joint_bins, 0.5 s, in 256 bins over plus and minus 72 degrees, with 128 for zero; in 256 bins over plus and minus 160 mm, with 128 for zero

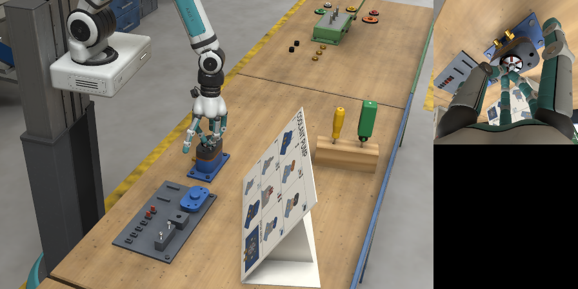R joints 7 24 129 -17 26 18, 456 -77 106, 1 -13 -99, 99 -15 3, 7, tips 0 -11 145, 91 -29 145, 8 9 146, -8 9 146, -90 -29 145. Torso joints 809. Base. Camera 853 -1444 1020, -22 81 -55, 96 28 3

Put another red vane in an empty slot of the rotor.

130 125 129 129 129 122 26 128 124 129 142 124 119 129 129 128 127 130 128 115 123 120 128 128 128 128
